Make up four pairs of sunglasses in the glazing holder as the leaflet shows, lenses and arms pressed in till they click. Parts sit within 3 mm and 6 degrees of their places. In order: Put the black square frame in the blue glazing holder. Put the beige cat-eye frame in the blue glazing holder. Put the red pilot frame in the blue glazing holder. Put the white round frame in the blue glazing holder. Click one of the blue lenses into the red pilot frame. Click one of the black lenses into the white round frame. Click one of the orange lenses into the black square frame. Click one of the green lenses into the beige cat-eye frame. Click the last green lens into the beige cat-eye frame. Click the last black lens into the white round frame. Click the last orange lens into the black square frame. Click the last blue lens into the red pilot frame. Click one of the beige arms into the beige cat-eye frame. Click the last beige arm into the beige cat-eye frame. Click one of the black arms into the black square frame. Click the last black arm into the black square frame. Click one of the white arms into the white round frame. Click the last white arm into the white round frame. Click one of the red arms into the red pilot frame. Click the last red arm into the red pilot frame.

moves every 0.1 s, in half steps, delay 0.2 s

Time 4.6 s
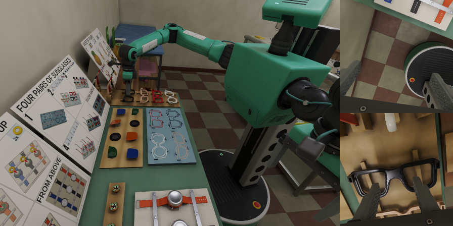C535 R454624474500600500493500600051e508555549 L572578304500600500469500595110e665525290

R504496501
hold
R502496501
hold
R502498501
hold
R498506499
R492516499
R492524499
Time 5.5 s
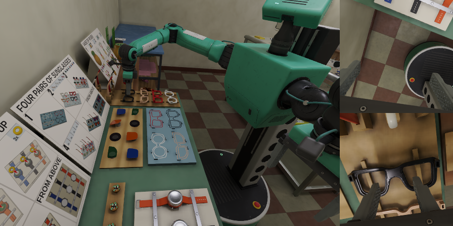C535 R455623474500600500493500600051e508554549 L572578304500600500469500595110e665525290

R496526501
R500520500
R502510501
R502504501
hold
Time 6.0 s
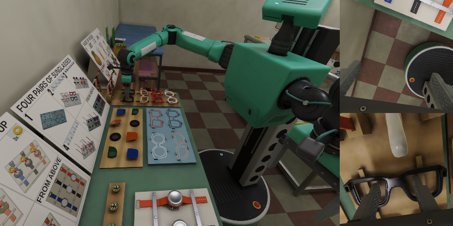C535 R453629474500600500493500600051e507557548 L572578304500600500469500595110e665525290

hold
R501498503500502500478
hold
hold
hold
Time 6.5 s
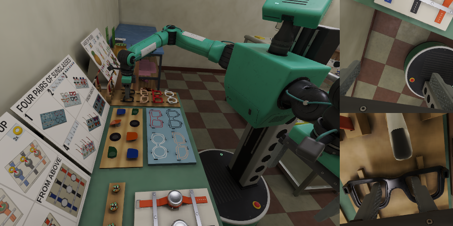C535 R453630474500600500493500600038e507557548 L572578304500600500469500595110e665525290

hold
R502498501500500500490
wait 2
R505478498e502486501
R511460493e501480498
R533462478e501482498
R559474460498498499500e501488498
R582482445e495490490
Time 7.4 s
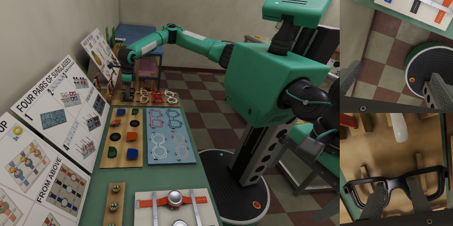C535 R455624473500600500494500600037e507554548 L572578304500600500469500595110e665525290

R599484434500496500500e491490484
R606488430e486486474
R606494430e482488468
R604498429499496497500e476492455
R605502428e472492447
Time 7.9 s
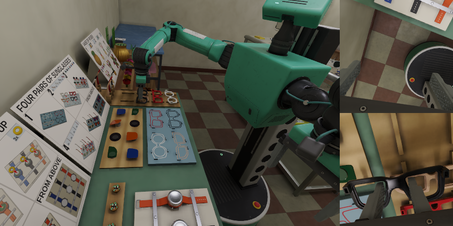C535 R476621458499600500491500600037e506551545 L572578304500600500469500595110e665525290

R605506428498496499500e470492436
R604508429e469494427
R595510437e472496426
R584512445501498498500
R561508461
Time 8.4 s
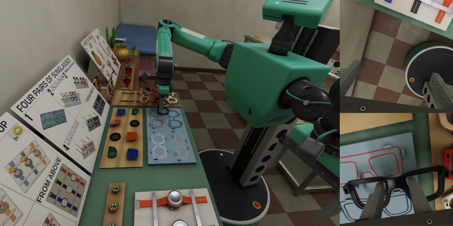C535 R506622437499600500489500599037e497548526 L572578304500600500469500595110e665525290

R539506476
R519502490498500499500
hold
R501498503
hold
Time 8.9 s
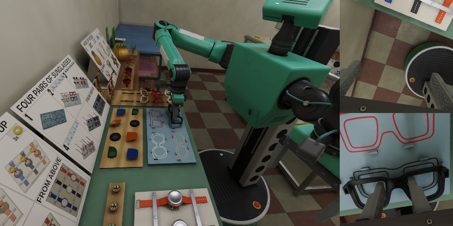C535 R518624429500600500488500599037e494549516 L572578304500600500469500595110e665525290

hold
hold
hold
R501500504
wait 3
R497514503
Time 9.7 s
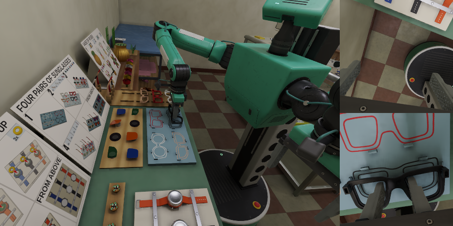C535 R518624429500600500488500599037e494549517 L572578304499600500469500595110e665525290

R494528504
R496528505
R499520502
hold
R501504503
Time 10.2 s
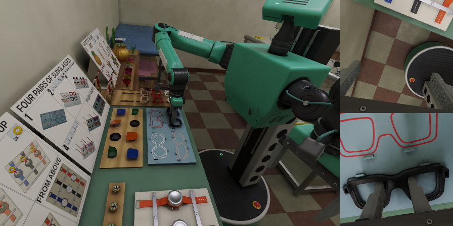C535 R517629429500600500488500599037e494552517 L572578304500600500469500595110e665525290

hold
hold
R501498503500500500500
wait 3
R501498503500500500510
R501500503500500500508
hold
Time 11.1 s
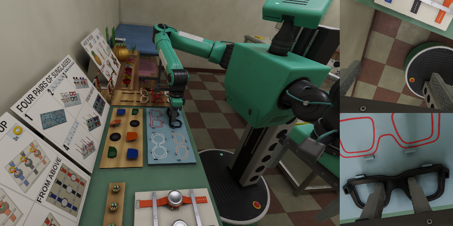C535 R517630429500600500488501599037e494553517 L572578304500600500469500595110e665525290

hold
R501498503
R499484504
R495464507
R482460525
R464470546
